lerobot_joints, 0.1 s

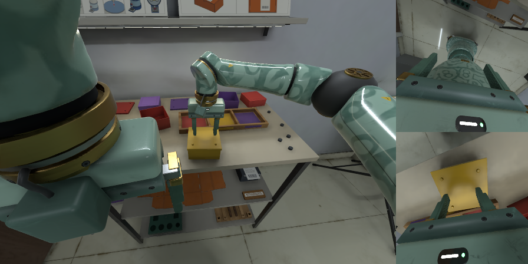R joints 111 26 -94 83 -118 110 -147, 571 -128 88, -1 0 -100, 21 98 0, 62. L joints 148 23 -89 126 164 -97 130, 283 51 227, 0 0 -100, 0 -100 0, 110. Torso joints 232. Base. Head -13 40. Camera 197 -18 415, 74 -17 -65, -22 -98 0
{"right_j1.pos": 111.4, "right_j2.pos": 26.3, "right_j3.pos": -94.3, "right_j4.pos": 83.5, "right_j5.pos": -117.6, "right_j6.pos": 110.1, "right_j7.pos": -146.5, "right_grip.pos": 56, "left_j1.pos": 147.7, "left_j2.pos": 23.2, "left_j3.pos": -89.3, "left_j4.pos": 126.5, "left_j5.pos": 164.0, "left_j6.pos": -97.2, "left_j7.pos": 129.5, "left_grip.pos": 100, "t1.pos": 231.9, "forward.pos": 0.0, "left.pos": 0.0, "turn_left.pos": 0.0, "pan.pos": -12.6, "tilt.pos": 40.2}

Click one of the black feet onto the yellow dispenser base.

{"right_j1.pos": 112.1, "right_j2.pos": 33.4, "right_j3.pos": -93.4, "right_j4.pos": 86.0, "right_j5.pos": -119.2, "right_j6.pos": 113.1, "right_j7.pos": -146.0, "right_grip.pos": 58, "left_j1.pos": 147.5, "left_j2.pos": 23.1, "left_j3.pos": -89.4, "left_j4.pos": 126.4, "left_j5.pos": 163.9, "left_j6.pos": -97.2, "left_j7.pos": 129.5, "left_grip.pos": 100, "t1.pos": 232.5, "forward.pos": -0.1, "left.pos": 0.0, "turn_left.pos": 0.0, "pan.pos": -12.6, "tilt.pos": 40.2}
